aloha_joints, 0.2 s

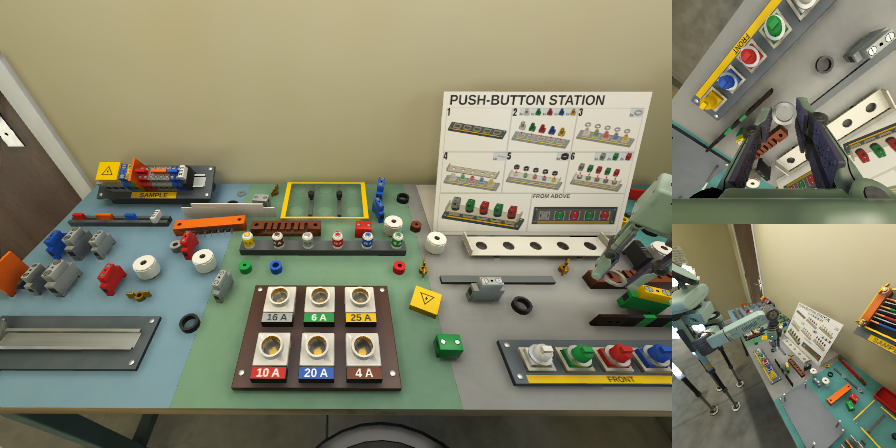R joints 82 106 -75 94 -72 103 -143, 653 -264 123, 0 1 -100, 35 94 1, 30. Torso joints 570. Base. Camera 232 31 484, 67 27 -69, 38 -93 0
[1.426, 1.851, -1.310, 1.646, -1.253, 1.793, -2.488, 0.25, 0.570, 0.000, 0.000, 0.000]

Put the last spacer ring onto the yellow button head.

[1.492, 1.843, -1.328, 1.558, -1.283, 1.810, -2.508, 0.17, 0.570, 0.000, 0.000, 0.000]
